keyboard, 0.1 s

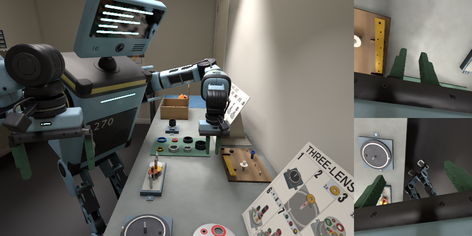R -241 245 373, 0 100 0, -96 0 -28, 110. L 141 397 727, 0 100 -1, -100 0 2, 24. Base. Camera 514, 0 34 94, 100 -1 0

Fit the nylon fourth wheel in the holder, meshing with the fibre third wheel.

L> d24 f1 w4
